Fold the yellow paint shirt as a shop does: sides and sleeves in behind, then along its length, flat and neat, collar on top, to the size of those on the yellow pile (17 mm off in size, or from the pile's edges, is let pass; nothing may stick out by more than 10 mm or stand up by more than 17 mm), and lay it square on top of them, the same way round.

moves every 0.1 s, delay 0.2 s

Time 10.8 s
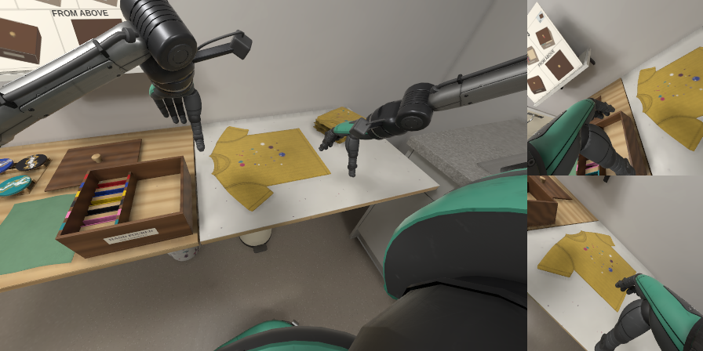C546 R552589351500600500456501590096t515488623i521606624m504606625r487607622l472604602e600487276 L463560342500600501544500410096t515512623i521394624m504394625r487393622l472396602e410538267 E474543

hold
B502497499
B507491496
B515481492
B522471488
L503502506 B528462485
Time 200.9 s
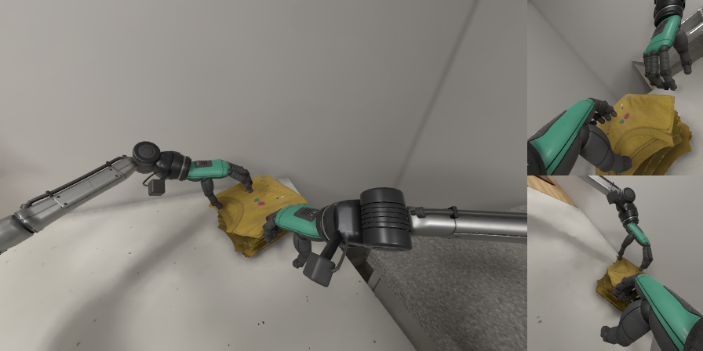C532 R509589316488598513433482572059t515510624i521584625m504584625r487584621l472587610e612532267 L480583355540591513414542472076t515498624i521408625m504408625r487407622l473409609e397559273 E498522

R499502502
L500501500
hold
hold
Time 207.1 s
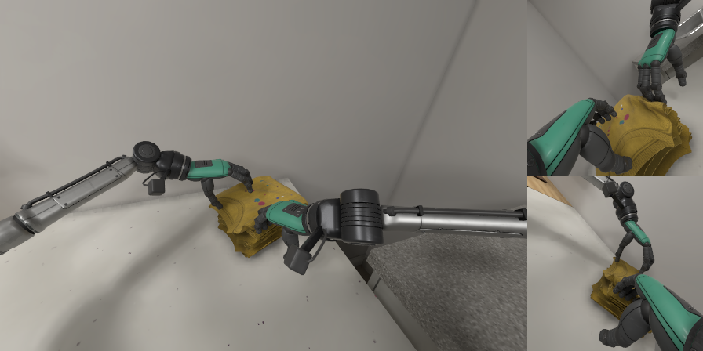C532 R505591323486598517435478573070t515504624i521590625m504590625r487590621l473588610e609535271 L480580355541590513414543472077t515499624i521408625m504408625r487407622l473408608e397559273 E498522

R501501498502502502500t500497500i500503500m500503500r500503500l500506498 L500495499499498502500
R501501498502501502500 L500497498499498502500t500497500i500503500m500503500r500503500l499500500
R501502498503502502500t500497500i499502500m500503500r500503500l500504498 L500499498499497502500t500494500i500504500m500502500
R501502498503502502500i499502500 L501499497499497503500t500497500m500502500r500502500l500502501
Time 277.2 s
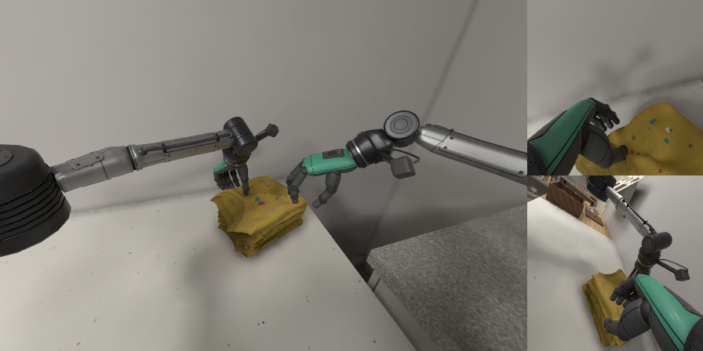C532 R524572337480598504404480520032t515523624i521570626m504571626r487571622l472573609e611538269 L482587373515599504562494422043t515483624i521426626m504425625r487425622l472423610e428534291 E498522

Lt500500501
Lt500499500
Li500499500
Lt500498500
L499501501
L498501502
L498500502t500498500
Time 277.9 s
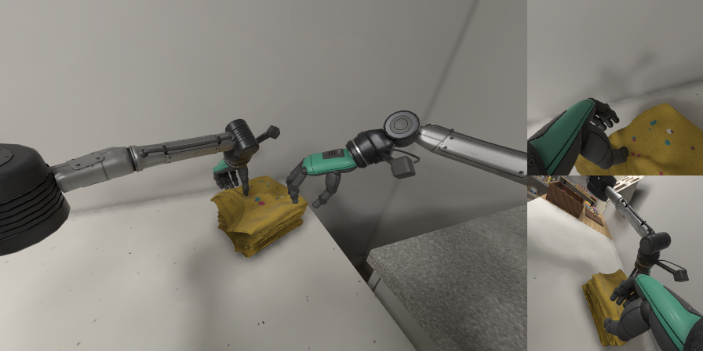C532 R524572337480598504404480520032t515523624i521570626m504571626r487571622l472573609e611538269 L482587373513599506562496422045t515484624i521424626m504425625r487424622l472422610e428534291 E498522

L498500502
L499499502
L499495501t499498500
L500490500t499498500e500492499
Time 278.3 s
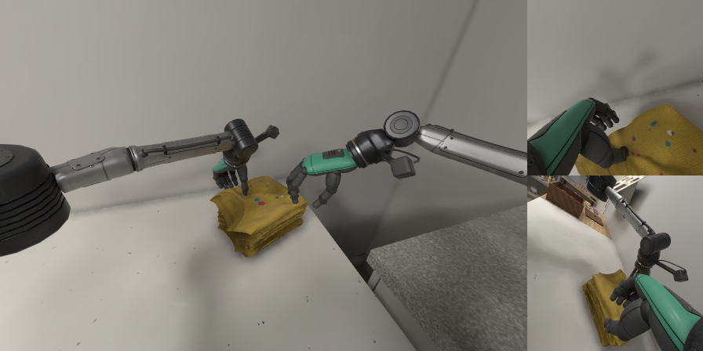C532 R524572337480598504404480520032t515523624i521570626m504571626r487571622l472573609e611538269 L481587374513599506562496421044t515483625i521424626m504425625r487424622l472422610e428534291 E498522

L499485499t499498500
L498483497
L495481493499500501500t500501500
L493481488497500501500
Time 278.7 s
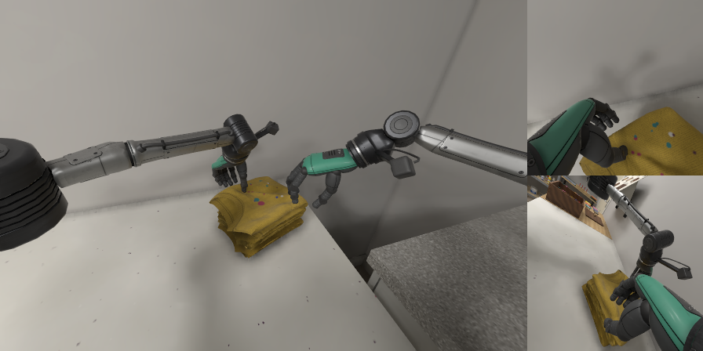C532 R524572337480598504404480520032t515523624i521570626m504571626r487571622l472573609e611538269 L481583374513599506562496422042t515481625i521424626m504425625r487424622l472422610e428531291 E498522

L491480484496500500500
L489482482495500499500
L486484480495500499500
L485486479495501500500
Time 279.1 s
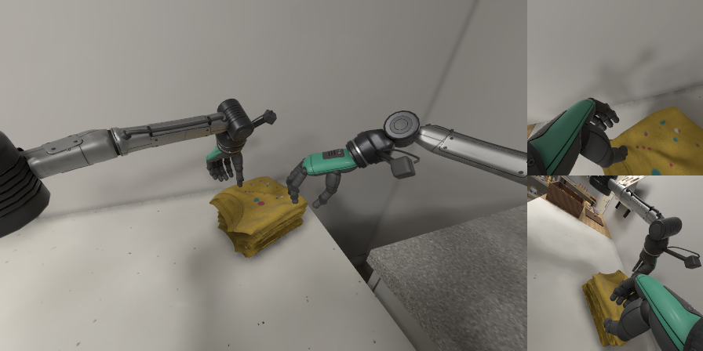C532 R524572337480598504404480520032t515523624i521570626m504571626r487571622l472573609e611538269 L477575368513599501562493422043t514482625i521424626m504425625r487424622l472422610e422528289 E498522

L486489479496501500500
L489491480496500500500e485491492
L492493484497500500500e489493494
L494495489498500500500
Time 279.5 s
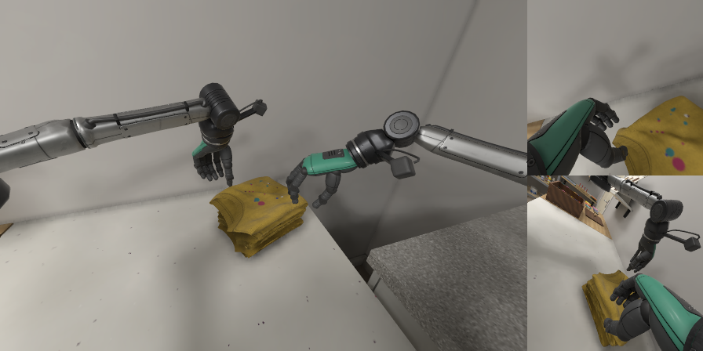C532 R524573337480598504404480520032t515523624i521570626m504571626r487571622l472573609e611538269 L472570359514599496561488422043t514482625i521424626m504425625r487424622l472422610e415525286 E498522

L496499495
hold
hold
hold
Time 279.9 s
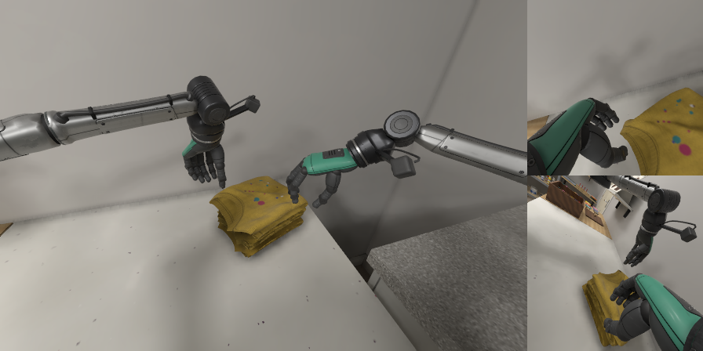C532 R524572336480598504404480521032t515523624i521570626m504571626r487571622l472573609e611538269 L470569356514599494561487422043t515482625i521424626m504425625r487424622l472422610e412524284 E498522

Lt501500500
Lt516493500i500490500m500495501r500499500
Lt542472492i502468496m500474503r499488501l499496499
Lt551451477i504445481m500452497r498471499l495483496
Lt534438461i504451476m501439481r496444484l491471489
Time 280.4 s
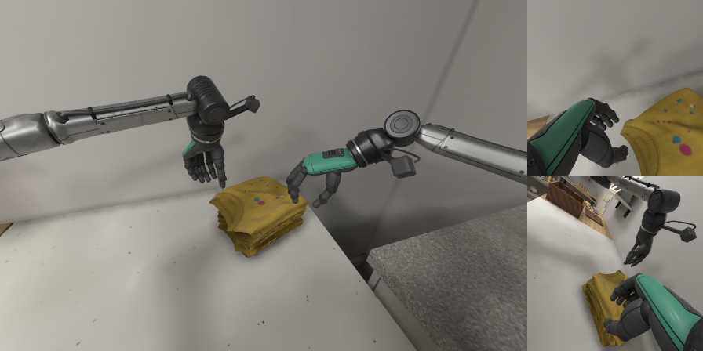C532 R524572337480598504404480521032t515523624i521570626m504571626r487571622l472573609e611538269 L470569356514599494561487422044t525478625i521417626m503421626r487423622l472422610e412524284 E498522

Lt502441456i503473482m501456479r497450480l491467482
Lt487461470i501490491m501474482r498472484l493474481
Lt487482487i501493493m500489490r499490491
Lt492494497i501494494m500494494r500496495l498494493
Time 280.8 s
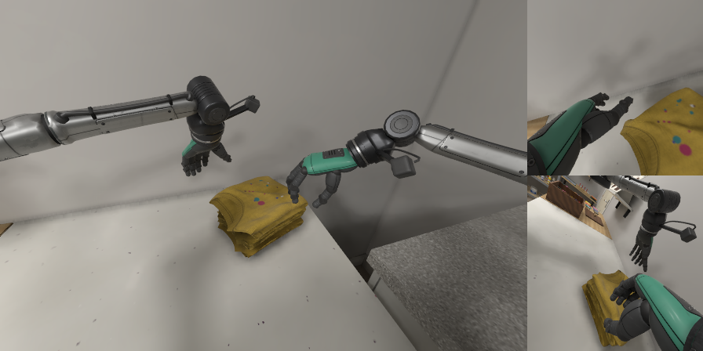C532 R524572337480598504404480520032t514523624i521570626m504571626r487571622l472573609e611538269 L470569356514599494561487422033t568407580i526363603m504355610r483364607l463387595e412524284 E498522

Lt495498501r499494494
L501501499501503500500m500499499l500499499
L501502499502506501500
L501503499503508502500r500499498
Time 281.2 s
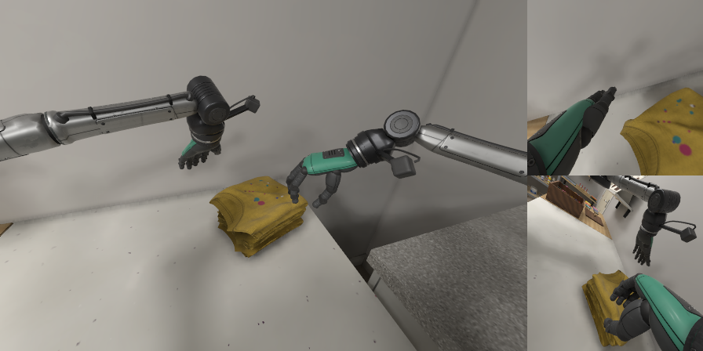C532 R524572337480598504404480520032t515523624i521570626m504571626r487571622l472573609e611538269 L470569356514599494560487421030t556396574i527357597m504346602r482355598l460378585e412525284 E498522

L501503499504509502500t501500500r500498498
L502503499505510501500
L502503499505511501500r500499498
L502504499505511502500t497499500r500498498
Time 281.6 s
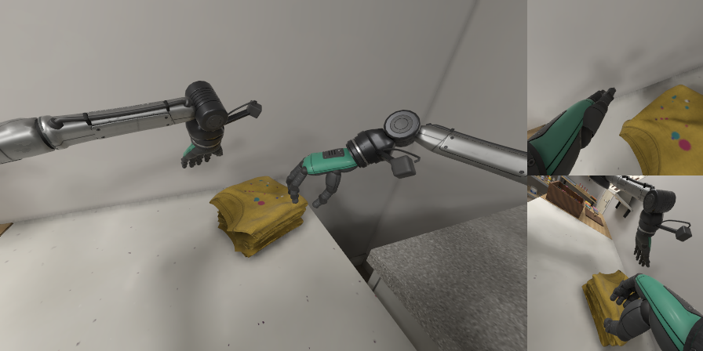C532 R524572337480598504404480520032t514523624i521570626m504571626r487571622l472573609e611538269 L471570356511599498550493414030t557397574i527356597m504346602r482355598l460377585e409525283 E498522

L503505499506512502500t498499500
L503506500507513502500r500499498
L502506499506514502500t501500500r500498498
L502506499506514502500t501501500e489502493
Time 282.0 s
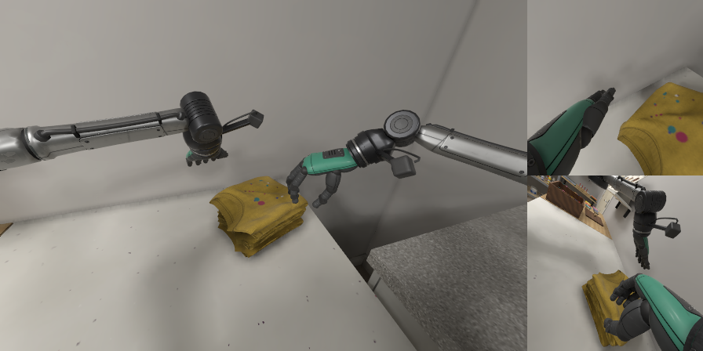C532 R524572337480598504404480520032t514523624i521570626m504571626r487571622l472573609e611538269 L471572356508600505535502406029t555396574i527356597m504346602r482355598l460377585e405527281 E498522

L503506499507515502500t499500500r500499498e488502492
L503506500508515502500t497499500r500498498e488504492
L503508500507516502500t494498500e488505492
L503508500507516502500t498499500r500499498e488506492
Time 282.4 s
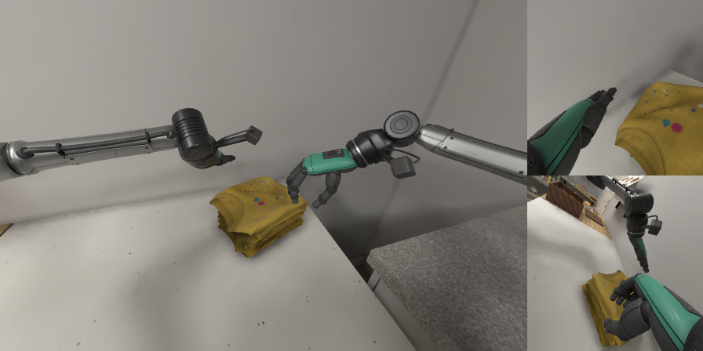C532 R524572337480598504404480520032t514523624i521570626m504571626r487571622l472573609e611538269 L472575357506599512517511402030t556397574i527356597m504346602r482356599l460377585e401529278 E498522

L502508500508516502500t502501500r500498498
L502508500508516501500
L502508500507516500500r500499498
L502508500507516499500t501500500r500498498
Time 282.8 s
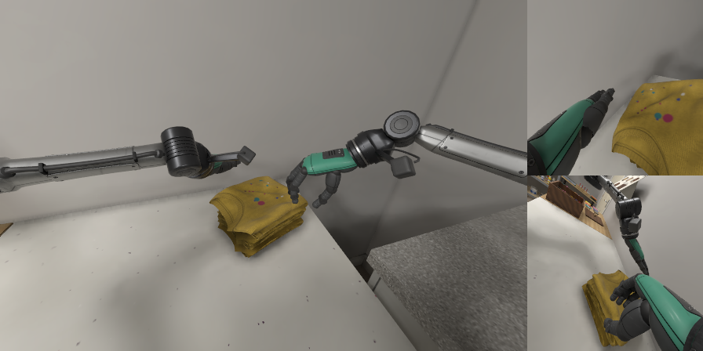C532 R524572336480598504404480521032t514523624i521570626m504571626r487571622l472573609e611538269 L473578357506598521494522403029t554396575i527356597m504347602r483356599l460377585e396531275 E498522

L503508501507515498500
L502508502507515497500r500499498
L502509502506515497500r500498498
L501509502507515497500t501500500
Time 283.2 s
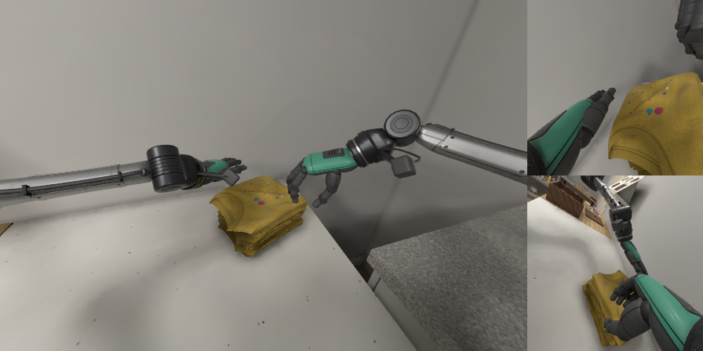C532 R524572336480598504404480520032t515523624i521570626m504571626r487571622l472573609e611538269 L475581358513595529473531409030t556396575i527356597m504346602r483355598l460377585e392535271 E498522

L501509502507515497500r500499498
L502509502506514497500t499500500r499498498e497501496
L502509503505514498500
L502509503506514498500r500499498
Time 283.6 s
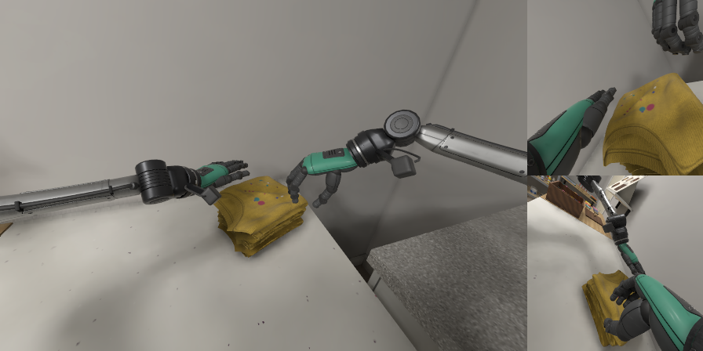C532 R524572337480598504404480521032t515523624i521570626m504571626r487571622l472573609e611538269 L476586359524591534453541422030t556396575i527356597m504347602r483356599l460377585e389538269 E498522

L501511502505513498500r500498498
L502511502504511497500
L501510502503509497500r500498497
L501512501502507497500r500498498
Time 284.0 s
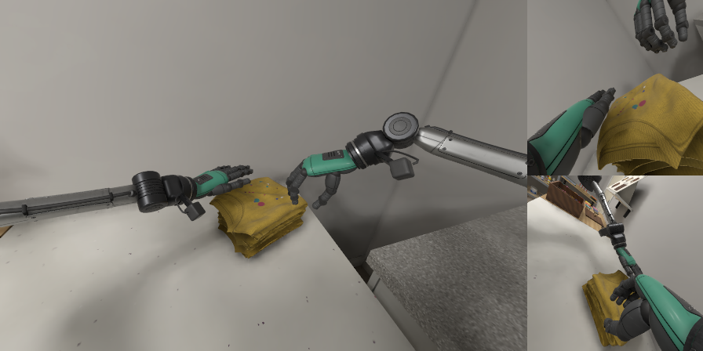C532 R524573337480598504404480520032t515523624i521570626m504571626r487571622l472573609e611538269 L477590361533588535441548435030t555396575i527356597m504347602r482355598l460377585e390535270 E498522

L500511502502506498500
L501512502502506498500r500499498
L501510502502506498500r500498498
L501510501501506498500
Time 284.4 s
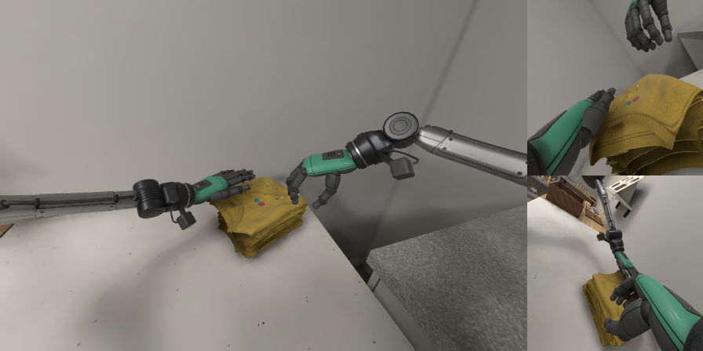C532 R524573337480598504404480520032t515523624i521570626m504571626r487571622l472573609e611538269 L477594361538586535437552442030t555396575i527356597m504347602r483355598l460377585e395530274 E498522

L500508501501505499500r500499498
L500505500r500498498
hold
Lr500499498
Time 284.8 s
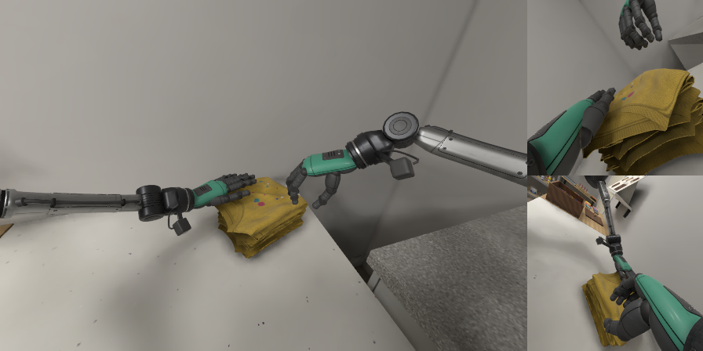C532 R524573337480598504404480520032t515523624i521570626m504571626r487571622l472573609e611538269 L478598362543584533434554448030t555396575i527356597m504347602r483356599l460377585e398529276 E498522

Lr499498498
L500500500
L500503500r500499498
L500505500r500498498
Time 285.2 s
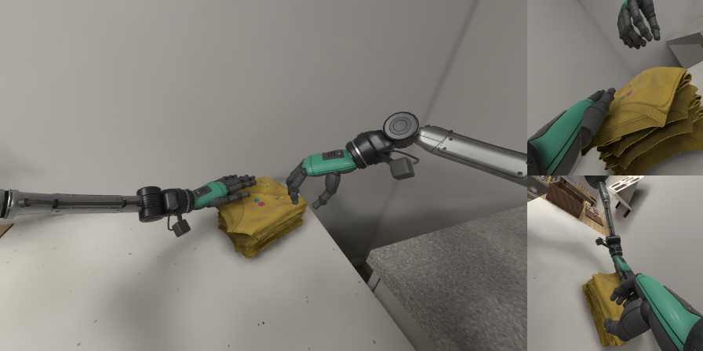C532 R524573337480598504404480520032t514523624i521570626m504571626r487571622l472573609e611538269 L478598362543584533434554448030t555396575i527356597m504347602r482356599l460377585e398529276 E498522

L500507500
L500507500r500498497
L501507499r500498498
L501506499
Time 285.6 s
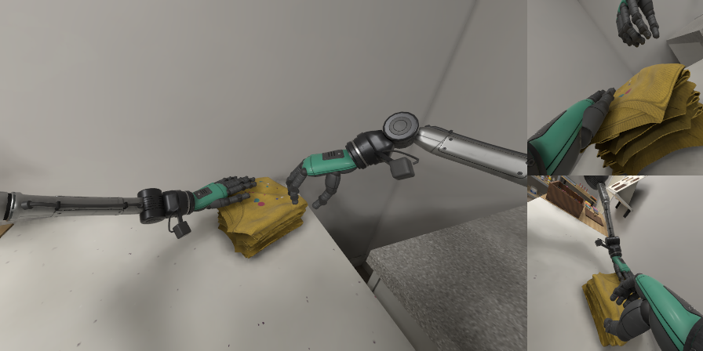C532 R524573337480598504404480520032t515523624i521570626m504571626r487571622l472573609e611538269 L478601362542584533434554448030t555396575i527356597m504347602r482355598l460377585e398531277 E498522

L500507500r500499498
L499507500r500498498
L500506500
L500507500r500499498
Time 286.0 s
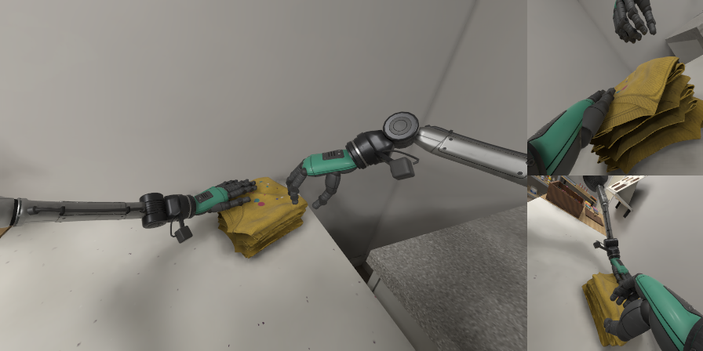C532 R524573337480598504404480520032t515523624i521570626m504571626r487571622l472573609e611538269 L478603362543584533434554448030t555396575i527356597m504346602r483356599l460377585e398534277 E498522

L500507500r500498498
L500507499
L500507499t501500500r500499498
L500507499500500500500r500498498
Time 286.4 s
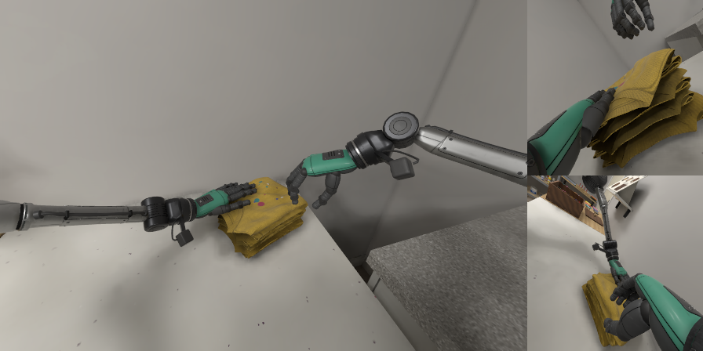C532 R524573337480598504404480520032t515523624i521570626m504571626r487571622l472573609e611538269 L478606362543584533434554448030t555396574i527356597m504346602r483355598l460377585e398536277 E498522

L499507500
L499507500r499498497
Lr499498497
L499508500t501501501r500498498
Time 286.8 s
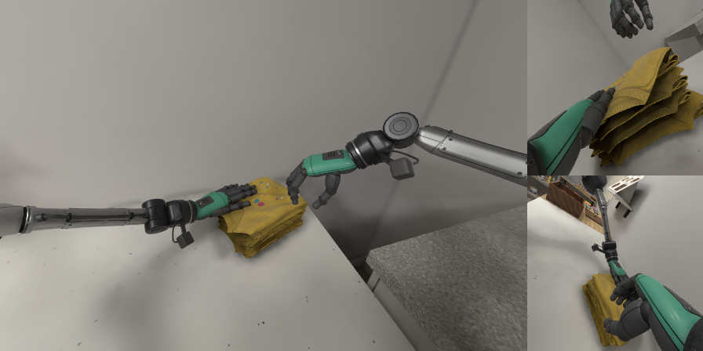C532 R524573337480598504404480520032t514523624i521570626m504571626r487571622l472573609e611538270 L478607362543584533434555448029t556396574i527356597m504346602r483355597l460377585e398536278 E498522

Lr500499498
Lr500498497
Lr500501501
Li500501501
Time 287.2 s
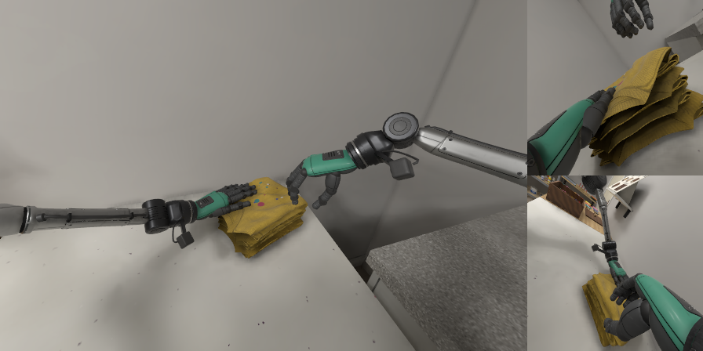C532 R524573337480598504404480520032t515523624i521570626m504571626r487571622l472573609e611538270 L478607362543584533434554448029t555396574i527356597m504346602r482354597l460377585e398536278 E498522

L499508501m501501500
hold
hold
Lt501501502
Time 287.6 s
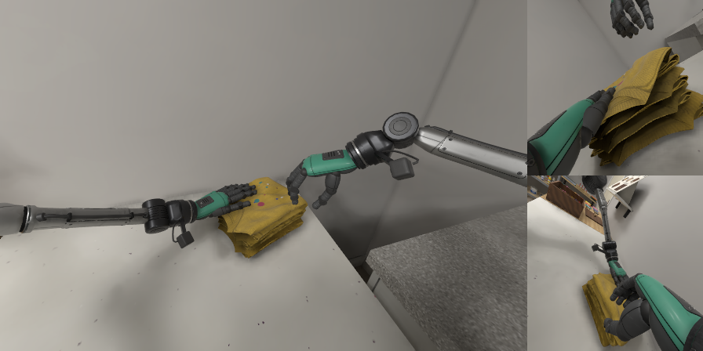C532 R524573337480598504404480520032t515523624i521570626m504571626r487571622l472573609e611538270 L478607362543584533434554448029t556396574i527357597m505347602r482355597l460377585e399536278 E498522

hold
hold
Lt500501501m499500501
hold
Li500499499
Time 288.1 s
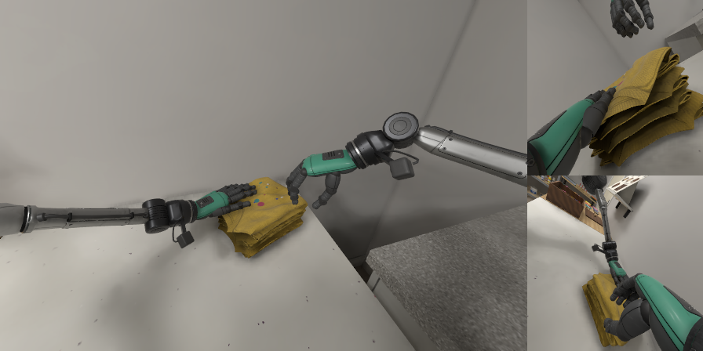C532 R524573337480598504404480520032t515523624i521570626m504571626r487571622l472573609e611538270 L478607362543584533434554448029t556396574i527357597m505347602r482355597l460377585e399536278 E498522

hold
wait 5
Lt502501502i500501501
hold
hold
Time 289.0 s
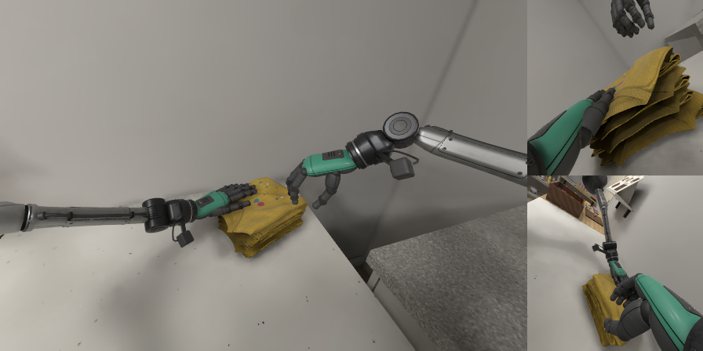C532 R524573337480598504404480520032t514523624i521570626m504571626r487571622l472573609e611538270 L478607362543584533434554448030t555396574i527356596m504347602r482355597l460377585e399536278 E498522

Lm501500500
hold
hold
R502499501t500499500i500502500m500501500r500502500l500502500 L499507500
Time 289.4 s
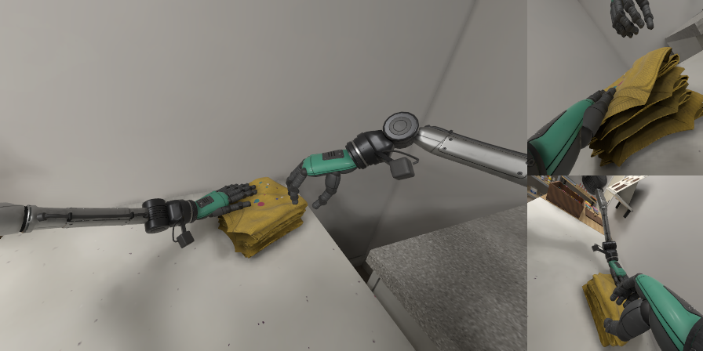C532 R524573337480598504404480520032t515523624i521570626m504571626r487571622l472573609e611538270 L478607362543584533434555448030t556396575i527357597m505347602r482355597l460377585e399536278 E498522

R504496501t500498500m500502500 L499505500t500501501
R506494502500501500500t501496500i500504500m500504500r500504500l500503500 L499503500
R507493502t501498500i500502500m500502500r500501500l500501500 L499500500
R508492501499501500500t500496500i500504500m500504500r500504500l500504500 L499498500
R509491500499501500500t500498500i500502500m500501500r500502500l500502500 L499496500
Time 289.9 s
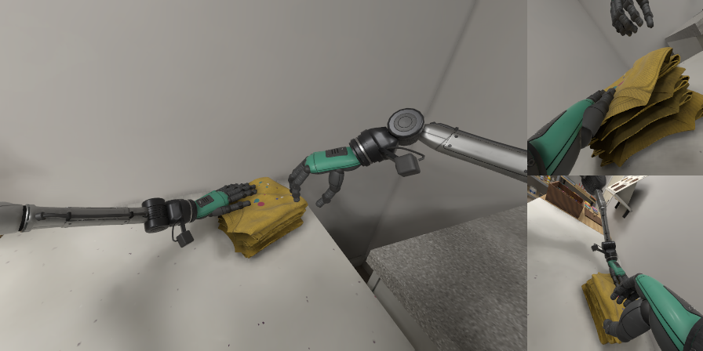C532 R526570337480598505404480521038t515520624i521574626m504574626r487574622l472576609e612538268 L478606362543584533434554448030t555397575i527357597m505347602r482355597l460377585e398535277 E498522

R509491500500502499500t500495500i500504500m500504500r500505500l500505500 L500494500t501500500
R510491500t500498500i500501500m500501500r500501500l500502500 L500492499
R510490501500501499500t500495500i500505500m500505500r500504500l500505500 L500492499
R510489501499502500500t500499500i500502500m500502500r500501500l500501500 L501493499t499499499
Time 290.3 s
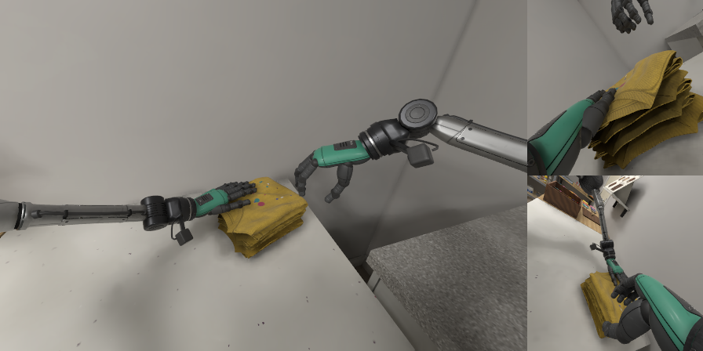C532 R530567337481598505405480523046t515516624i521577626m504577626r487578622l472580609e613537267 L478604362543584533434554448030t556397575i527357597m505347602r482355597l460377585e398534277 E498522

R510489501t500495500i500505500m500505500r500505500l500504500 L502493499
R510490500500502499500t500498500i500501500m500502500r500502500l501501500 L503493498
R510491501t500495500i500505500m500505500r500505500l501503500 L504494497
R509492500500501499500t500498500i500502500m500502500r500502500 L504495496
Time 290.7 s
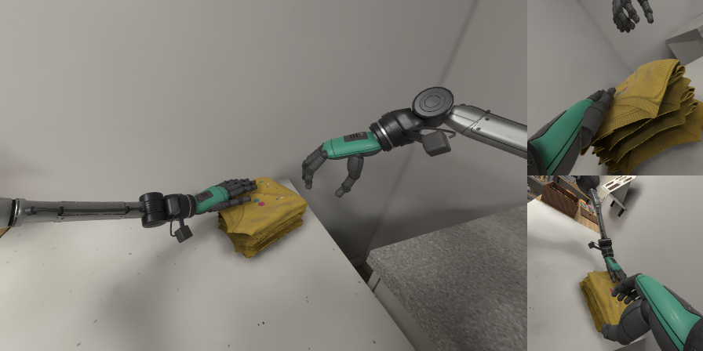C532 R534562338482598505405481526054t515512625i521581626m504582626r487582622l472584609e614536265 L479601361543584533434554448029t556396574i527357597m505347602r482355598l460377585e397533276 E498522

R508492501t500495500i500505500m500505500r500505500l500503500 L503495496501500500500
R508492501500501500500t500498500i499502500m500502500r500502500l500503500 L503496496
R507493500500501499500t500495500i499505500m500505500r500505499l500504499e502495497 L504497496
R505495500500501499500l500503499e501494498 L504497497
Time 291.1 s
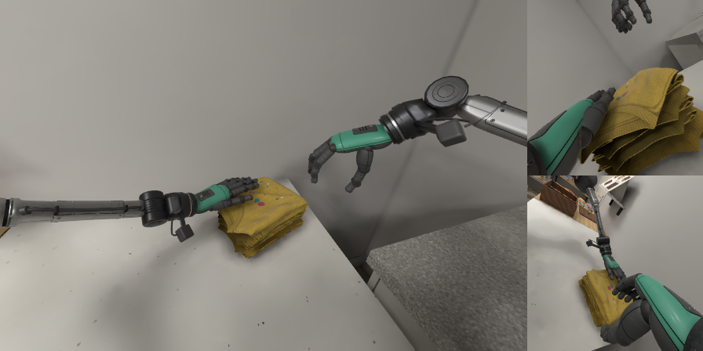C532 R537559338482598505405482527062t515508625i521586626m504586626r487586622l472588609e614535264 L480599360543584534434555448029t556396574i527357597m505347602r482355598l460377585e396533275 E498522

R503497500i500503500r500503500l500502499
hold
hold
hold
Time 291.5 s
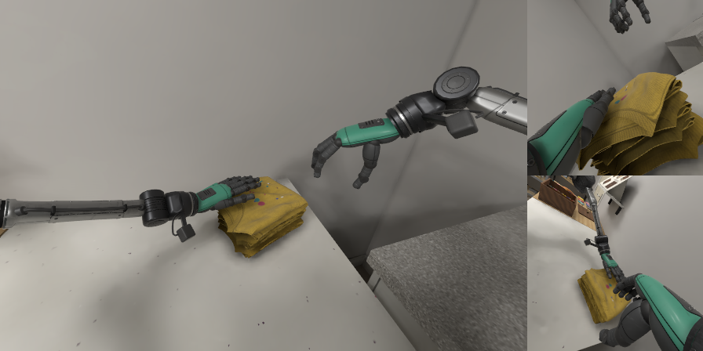C532 R539558338483598505406482528069t515505625i521589626m504589626r487590622l473588610e615533263 L481598359543584534434555448029t556396574i527357597m505347602r482355598l460377585e395533275 E498522

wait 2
L503498497
L507497495
L511497493
L513497492
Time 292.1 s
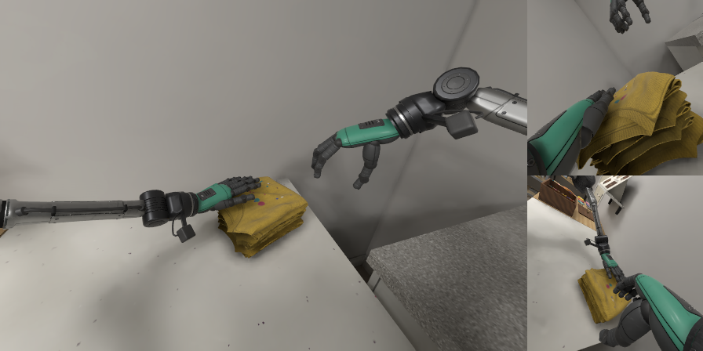C532 R539558338483598505406482528069t515505625i521589626m504589626r487590622l473588610e615533263 L482598358543584534434555448029t556396574i527357597m505347602r482355598l460377585e395534274 E498522

L514496490
L515496489
L516497488
L517498487500501501500
